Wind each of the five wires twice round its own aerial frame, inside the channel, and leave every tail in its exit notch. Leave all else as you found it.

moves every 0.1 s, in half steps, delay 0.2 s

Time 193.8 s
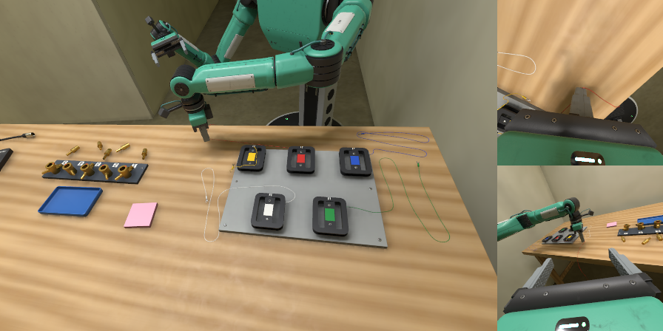C547 R408599492535516407406513467110e433659588 L443637407502600500475501597000e534580407

L486482497
L484486491502496506500
L479486461502488506500
L474484428501482504500
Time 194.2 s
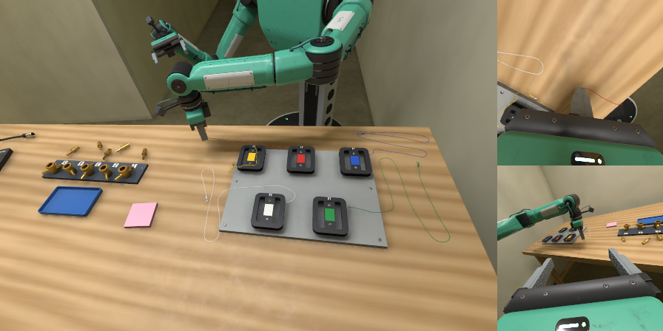C547 R408598492534516407406513467110e433659588 L442634404502600499473501596000e533578407

L478486413501476504500
L482490411499472506500
L488492410499468506500
L493492413498466508500
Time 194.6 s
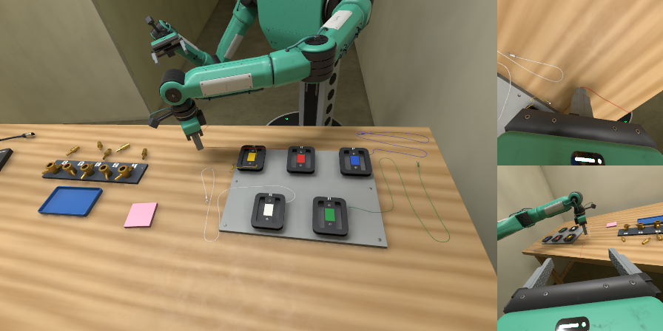C547 R408599492534516407406513467110e433659588 L440633389502600500461501592000e529578409

L498492417495466511500
L501492422491470516500
L508494418486476519500
L517494410484482520500
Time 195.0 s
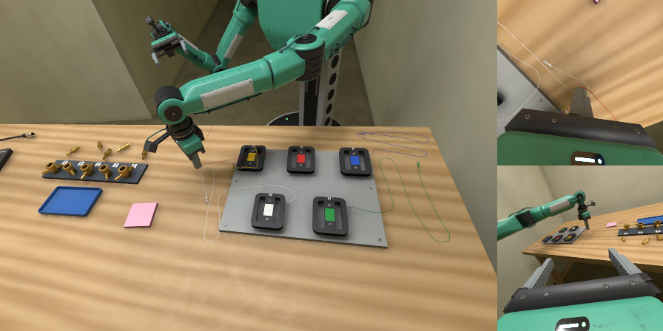C547 R408598492534516407406513467110e433659588 L442633370501600500439501579000e524578413

L524496407484484520500
L531496410484486520500
L536502413486486519500
L541508417487484516500
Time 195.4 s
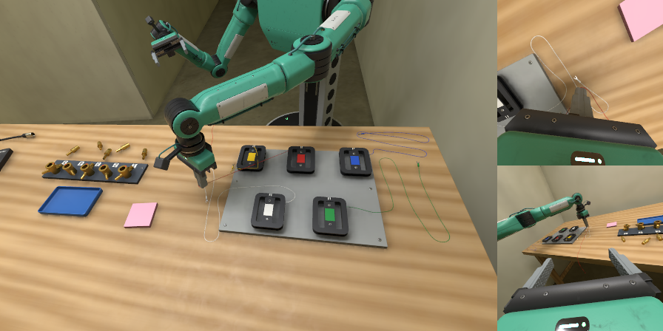C547 R408598492534516407406513467110e433659588 L449633351493599490427502569000e529579410

L546512421488480515500
L548510425490478514500
R500500500 L544502437491480511500
L534494451492486510500
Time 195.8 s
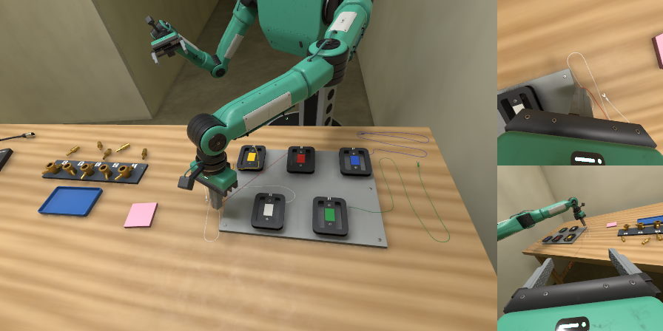C547 R408598492534516407406513467110e433659588 L460636335488598482419500559000e538581405

L519488463494492509500
L507484474494494506500
L499484481
L503490479494496506500
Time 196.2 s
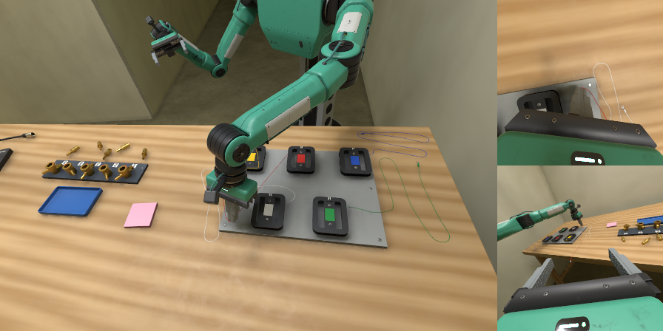C547 R408598492535516407406513467110e433659588 L470636327487597479413499550000e544581402

L530494463494488506500
L558494447496480508500
L575494443497478507500
L580494447499476506500
